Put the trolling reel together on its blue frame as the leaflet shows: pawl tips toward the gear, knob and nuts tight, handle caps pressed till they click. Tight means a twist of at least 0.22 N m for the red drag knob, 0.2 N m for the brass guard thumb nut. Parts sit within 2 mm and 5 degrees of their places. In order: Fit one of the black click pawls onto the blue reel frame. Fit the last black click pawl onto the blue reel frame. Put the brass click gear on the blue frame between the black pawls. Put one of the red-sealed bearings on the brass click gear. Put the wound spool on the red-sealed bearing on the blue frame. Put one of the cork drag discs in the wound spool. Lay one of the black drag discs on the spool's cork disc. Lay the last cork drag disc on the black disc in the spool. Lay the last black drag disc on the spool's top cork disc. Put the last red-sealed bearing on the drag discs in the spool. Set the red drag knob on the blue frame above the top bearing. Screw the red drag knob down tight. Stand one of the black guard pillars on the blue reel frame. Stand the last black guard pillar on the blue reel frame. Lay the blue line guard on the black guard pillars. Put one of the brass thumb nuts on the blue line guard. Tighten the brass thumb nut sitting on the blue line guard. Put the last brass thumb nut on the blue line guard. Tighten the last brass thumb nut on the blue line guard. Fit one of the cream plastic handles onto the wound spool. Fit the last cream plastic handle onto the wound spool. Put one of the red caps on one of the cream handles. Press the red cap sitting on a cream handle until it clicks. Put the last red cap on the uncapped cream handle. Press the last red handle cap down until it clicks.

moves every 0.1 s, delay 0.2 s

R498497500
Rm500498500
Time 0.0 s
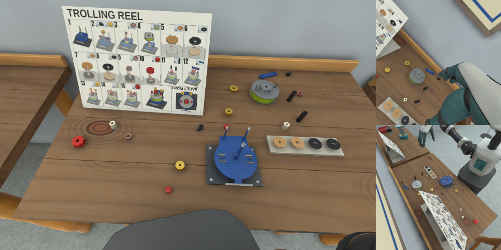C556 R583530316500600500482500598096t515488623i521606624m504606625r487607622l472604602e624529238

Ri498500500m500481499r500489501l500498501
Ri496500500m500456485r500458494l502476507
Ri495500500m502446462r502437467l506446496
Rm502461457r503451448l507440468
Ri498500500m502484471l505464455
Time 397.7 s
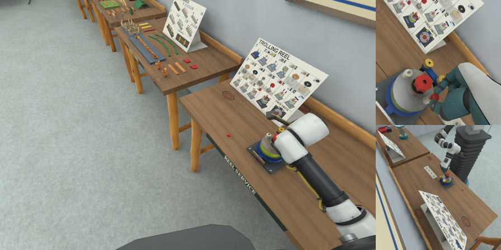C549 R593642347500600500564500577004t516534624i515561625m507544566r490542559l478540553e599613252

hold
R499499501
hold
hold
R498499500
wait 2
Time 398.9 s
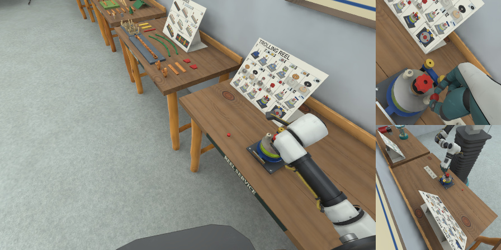C549 R593643348500600500564499577004t516534624i515561625m507544567r490542560l478541554e597614252

R499501500
R499502500
R499503500
R498502500
R498501500
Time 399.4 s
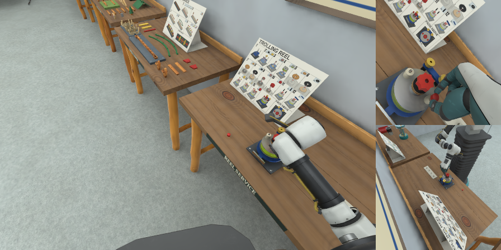C549 R593644348501600501564499577004t516534624i515561625m507544567r490542560l478541554e597615252

hold
hold
Rt500502499i501497499m500500501
R499498500t500501500i500499500
R499495500t500499500i500501500m500500499
R499493500t500497500i499503500m500500499
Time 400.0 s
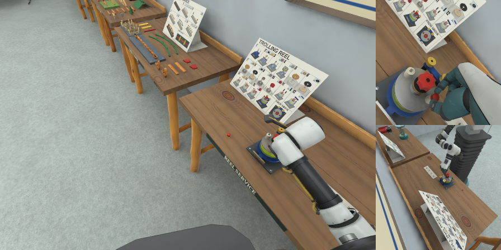C549 R593645348501600501564499577004t515534624i515561625m507544567r490542560l478541554e596615251

R499491500t500497500
R499490501i500502500
R499492501t500498500m500500502r500500502l500500502
Rt500498500i500501500r500498503
Rr500498504
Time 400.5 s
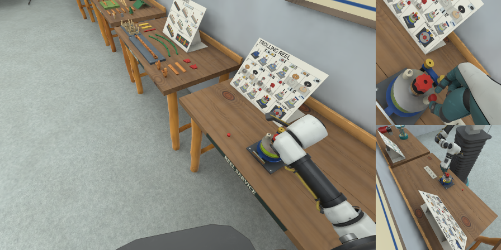C549 R593642348501600501564499577008t515531624i515564625m507544566r490542560l478541554e598613252

Rm499500502l500500502
Rr500500502
Rt500504500i500495500m499500506r500501502l501498503
R500499500m500500505
Ri500495500r500500501
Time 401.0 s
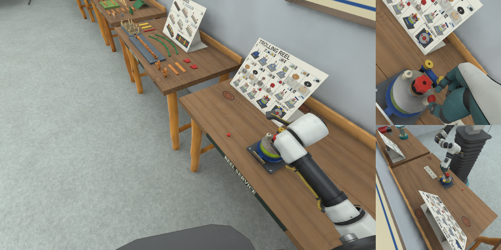C549 R593642348501600501564499577011t515529624i515566625m506543570r490540565l478541558e598613252

Rt500503500i501495500
Rt500503500i501495500
Rt500503500i501495500
Rt500503500i500495500
Rt500503501i500495500
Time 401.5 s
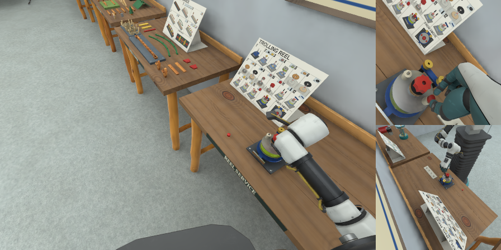C549 R593642348501600501564499577000t515535624i516557626m506543574r490540566l479539560e599613252

Rt500503500i501495499
Rt500504500
Rt500505500i500499500
Rt500505500
R498500500t500505498i500495498
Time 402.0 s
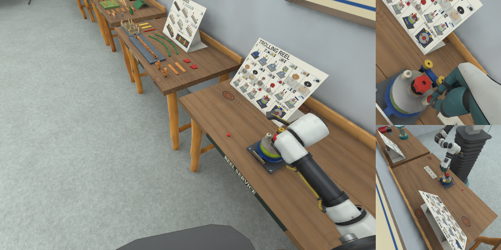C549 R593642348501600501564499577000t515538625i517551625m506543574r490540566l479539560e599613252

Rt501509496i502489496m500500497r500500498l500501498
R499501500t500505498i501494498r500500497l501500497
R499502500m500500497r500500497
R499504500m500500497r500500497l500500498
R498505500t501507498i501493498r500501498
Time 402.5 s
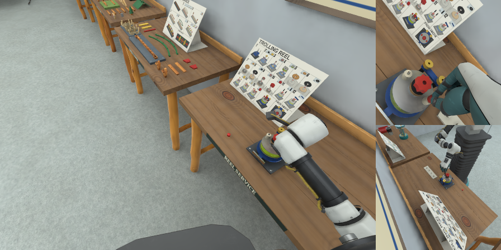C549 R593642348501600501564499577000t515541624i517551625m506543572r490540564l479539558e598613252

R498506500t501508498i502491497l500501499
R499508499m500500499r500501499l500501499
R499508500
Ri501491497
R499507500
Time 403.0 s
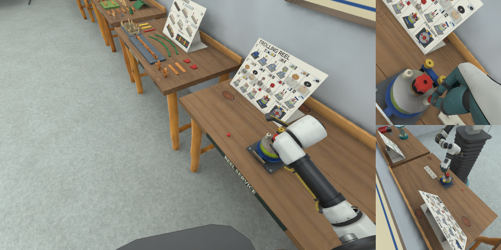C549 R594643348501600502564498577000t515541625i517551626m506543569r490541561l479540555e597614252

R499504500t501508497
R499500499
R499497499
R498496500
R498496500i501493497
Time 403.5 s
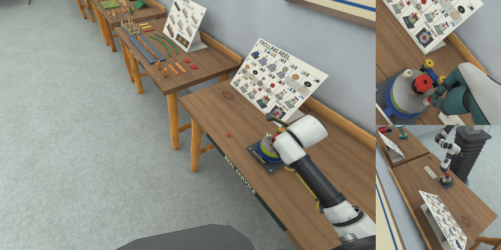C549 R594643348501600501564498577000t515540625i517550625m506543568r490541561l479540555e598613252

Rt501509497i501492497m500501499r499500499l500500499
Rt501506499i501497499
Ri500498500m500500502r500500501l501499501
Rt501506499i500499500m500499503r500500503l501499503
Rt501511497i501493498m500499504r500500503
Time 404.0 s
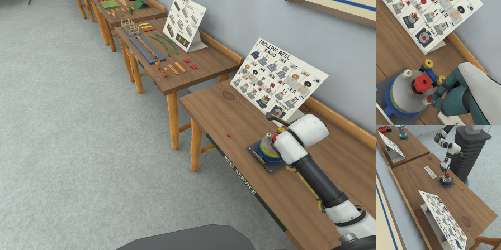C549 R593642348501600501564499577000t515539625i517549625m506544568r490541560l478540554e599613252

Rt501515495i502487495m500500499r500500499l500501499
Rt501511496i502490496m500500497r500500497l500500498
Rt501504499i501496499l500500498
Rt501505498m500501498r500501498l500500499
Rm500501499r500501500
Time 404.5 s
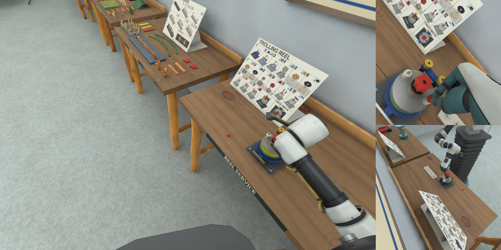C549 R593642348501600501564499577000t514542625i517551626m506543569r490541561l479540555e599613252

R499498500t501501498i500499499m500500501r500500501l501500500
R499496500t501492500i499508501m500499504r500500502l500500502
R498494500t500485500i498519501m500500506
R498492501t500486500i498517500m500500505r500500502
R495486504500498500500i499511499r500500502l500500502
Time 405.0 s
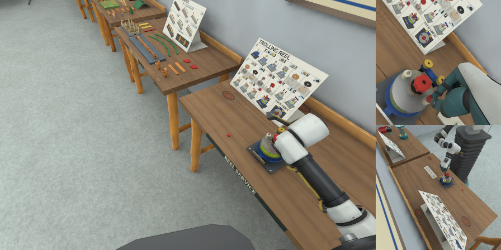C549 R594642348501600501564499577000t515536624i517554626m506543570r490541561l478540556e599612252

R490479508500495500500r500500502
R478481517500490500500i500502500r500500502
R466487527500486500500r500500502l501500501
R458496533499483500500
R458503534499481499500r500499501
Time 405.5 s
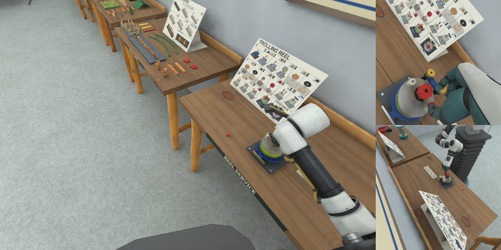C549 R585634354500600501554499584017t515524624i515569626m506543574r490541565l478540558e590618261

R460511531500480500500t500501500r500499501l500499501
R464515528501479500500
R466520526501479500500
R467523526500479500500
R468528525500480500500
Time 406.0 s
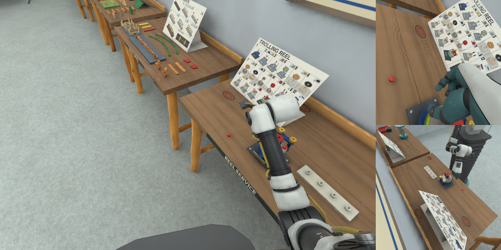C549 R566640370500600500521500598016t515525624i515569626m506543574r490540566l478539559e566626274

R468532525501480500500
R470537522501482500500
R475539519500485500500
R484535512500490500500
R493527505501494501500
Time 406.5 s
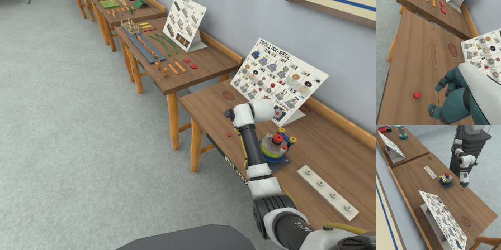C549 R551658382501600499488501599016t515525624i515569626m506543574r490540566l478539559e553625281

R499515499
R501505498
hold
hold
hold
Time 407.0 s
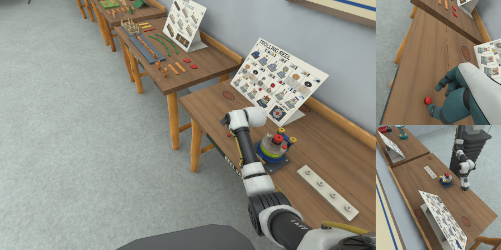C549 R549666384500600500482500598016t515525624i515569626m506543574r490540566l478539559e552625281

hold
hold
R500498498
R500498497
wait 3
R499505500
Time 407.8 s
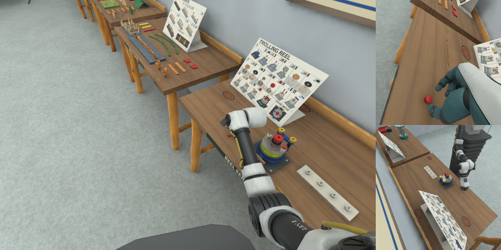C549 R549666383500600500482500598016t515525624i515569626m506543574r490540566l478539559e552625281

R499513500
R499515499
R499511499
R499507499
R499504499
R499501499
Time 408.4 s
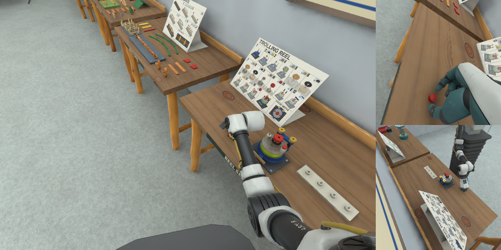C549 R549672384500600500482500598016t515525624i515569626m506543574r490540566l478539559e551625281

hold
R499499498500500499500
Ri499500499
hold
R500499499
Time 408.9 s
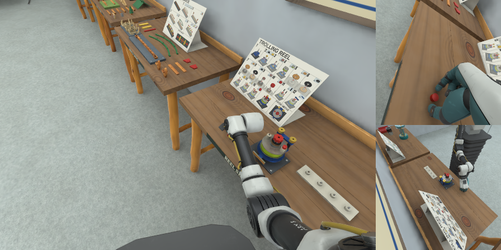C549 R549673384500600500482500598017t515525624i515570626m506543574r490540566l478539559e551626280

Rt500504500i500496500
Ri500497500
Rt500504500i500496500
Rt500504500i500496500
Ri500495500
Rt500503500i501495500
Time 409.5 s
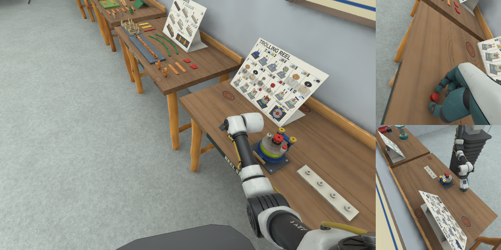C549 R550673384500600500482500598011t515529624i515567625m506543574r490540566l478539559e551625280

Rt500503500i501494500
Rt500503500i501494500
R499499499t500504500i501494500
Rt500503499i500495498
Rt501507498i501492497m500500498r500500498l501501498
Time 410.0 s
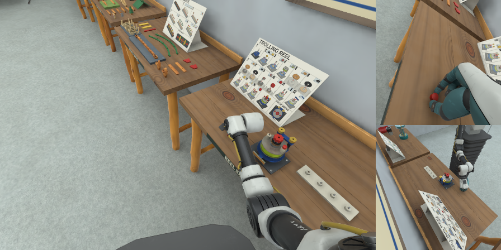C549 R550673384500600500482500598005t515533624i516561626m506543574r490540566l478539559e551625281

Rt501510496i501490496m500500497r500500497
Rt501510497m500500497r500500497l501500497
Rt501510497i502490497m500500497r500500497l500500498
Rm500500497r500500497l500500498
Rm500500497r500500497l500500498
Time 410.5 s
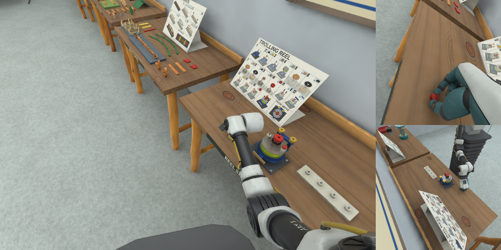C549 R550673384501600500482500598003t515534624i516560625m506544571r490540563l479540557e551625281

hold
Rm500500497r500500497l500501498
R499497499
R499495499m500500497r500501498l500501498
R499492499
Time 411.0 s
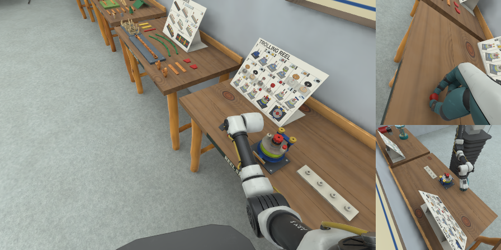C549 R549673383501600500482500598003t515534624i516560626m507544566r491540558l479540553e551625280

R500487499m500501498r499501499l500501498
R501478498500502500500
R503469497500505501500
R509461493500510500500m500500499r500501499
R516457490500515500500
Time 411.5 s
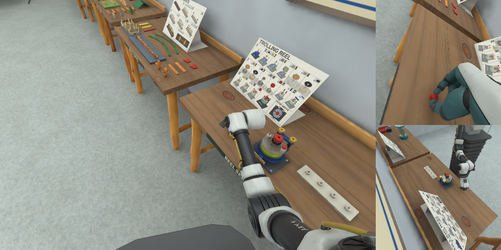C549 R550665383500600500485500599004t515534624i516560626m507545564r490541557l478542551e552625280

R521459487500518500500
R522465486500519500500
R523470485500520500500
R524472485500520500500
R526475483499519500500
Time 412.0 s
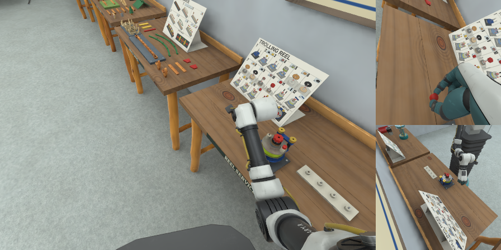C549 R559648378500600500513500599004t515534624i516560626m507545563r490542556l478542551e556626278

R528478482499519499500
R532484480499519499500
R535490479500518500500
R533497479500514500500
R526503483500510500500
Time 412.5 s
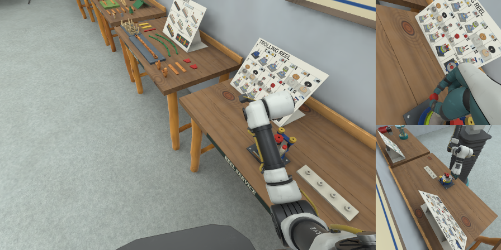C549 R574638369500600500546500589004t515534624i516560626m507545563r490542556l478542551e566625276

R515508490499506500500
R505511496
R499508499
R498503500500500499500
hold
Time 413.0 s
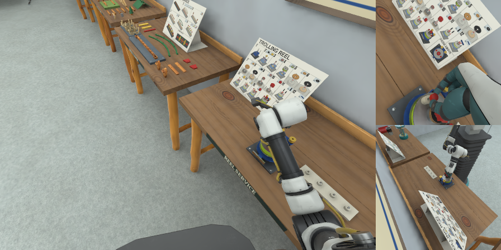C549 R584642363499600500557501582004t515534624i516560626m507545563r490542556l478542551e576623269

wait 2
R499499499
R499500499501500499500
R499501499501500498500t502510497i501490497r500501499
R498502499501500499500
R499502499
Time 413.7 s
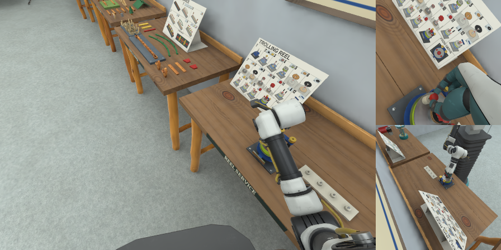C549 R584642364501600500557499582004t515534624i516560626m507545563r490542556l478542551e575624268

R499501499
R500501500
R499502500
R499502499
R499502499
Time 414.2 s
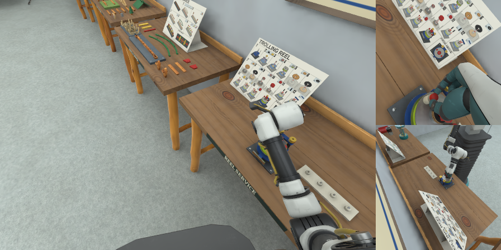C549 R584644364501600501557499582004t516534624i516560626m507545563r490543556l478542551e575624268

hold
hold
hold
Rt500505499i500495499
R499497499t500499500i500499500
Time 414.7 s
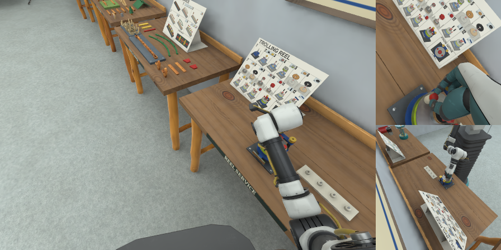C549 R584645364501600501557498582003t516534624i516560626m507545563r490543556l478542551e575625267

R499494499t500498500i500502500
R499492500t500497500i500503500
R498490500
R498490500i500502500m500500501r500500501l500500501
Rt500499500m500499505r500500503l500499504
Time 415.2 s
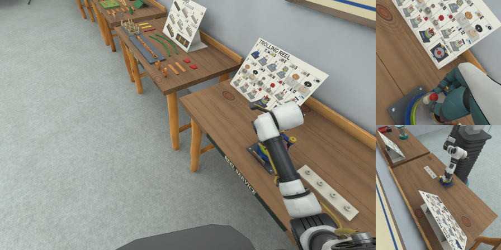C549 R584643364501600501557498582008t516531624i515563626m507545563r490543556l478542551e575624268

R499497500m500499504r500497505l500499503
R499498500t499499500m500499507r500498506l501498505
Rr500499503l500500503
Rm500501504r500500502l500500503
Rm500500502r500500502
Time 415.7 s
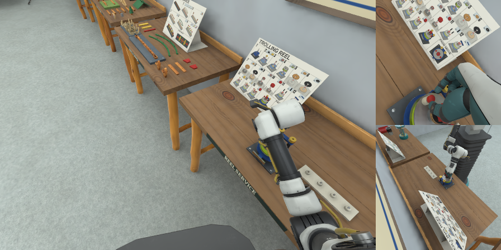C549 R584642364501600501557498582009t515530624i516565626m507543570r490540562l478540556e575624269

Rm499500502
R498499500m499500502r500500502l501500501
Rr500500502
Rm500500501r500500502
Rl500499501
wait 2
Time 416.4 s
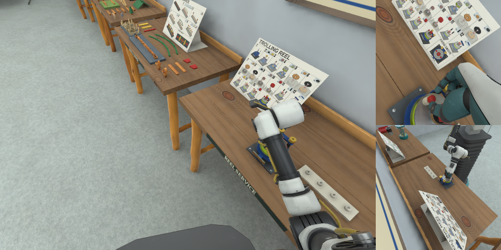C549 R583642364501600501557498582009t515530624i516565626m506543574r490540566l478539559e575624269

Rt500504500i500493499
R500498499
Ri500494500
Rt500503500i501496500
R499500500t500503500i501495500
R499501500t500503500i501495500
R499502499t500504500i500495500
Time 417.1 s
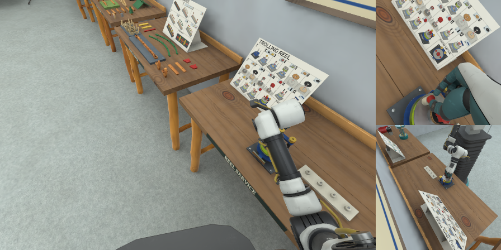C549 R584642364501600501557498582001t515534624i516557626m506543574r490540566l478539559e575624269

R499502499t500504500
R499503499t500504500
R499504499t500504500
R499506499t500502500i500498500
R499508499t500506498i501493498m500500499r500500499
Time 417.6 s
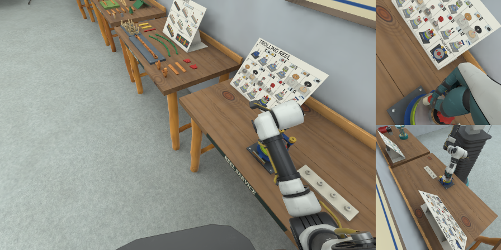C549 R584643364501600501557498582000t515539625i517552626m506543574r490540566l478539559e575624268

Rt501510496i502488496m500500497r500500497l501500498
hold
R499504499t501508498i502491497m500500497r500500497l501500497
R499500499m500500497r500500497
R498497499l500501498
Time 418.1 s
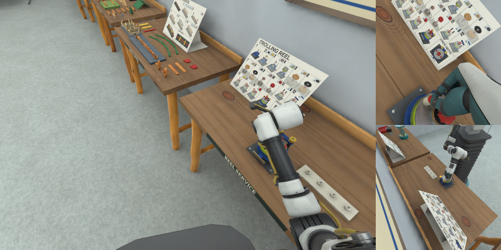C549 R584643365502600502557497582000t515539624i517550625m506543571r490540564l479539558e575624268

R498495499m500501498r500501498
R498494499t500506498i500496499r500501500
Rm500500501l500500501
Rt500507498i500495498r500500501
Rt501508498i501494498
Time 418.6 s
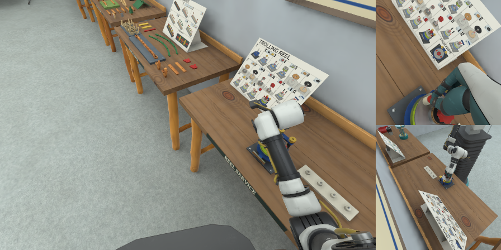C549 R584642364501600501557499582000t515539625i518550625m506544568r490541561l479540555e575624268

Rt500506498i500497499
Rt500505499i500499500m500500502r500500501l500500501
Rt500506498i500497499r500500502
Rt501503499i500499500m500500502l500500501
R499497500t500495500i499507501m500500502r500500502l500500502
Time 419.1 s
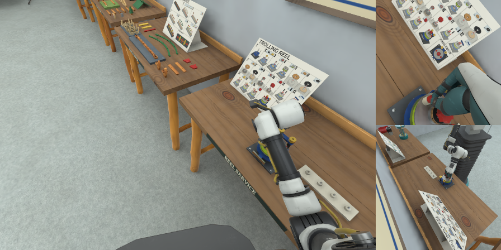C549 R584642364501600501557498582000t515540625i517551626m506544571r490541563l478540557e575624268

R499495500t500488500i498514500m500500503r500500502l501499503
R499492499t500488500i498518501
R501483497i499512499r500500502
R502471494i500505499
R505459489
R507451485499500501500
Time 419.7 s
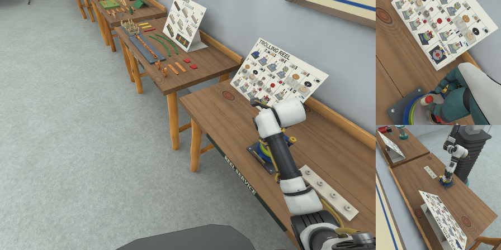C549 R584639364501600501557498582013t515528625i515567626m506544574r491541566l479539560e576623269

R508452483
R508458484
R505476488
R502495493
R499505498
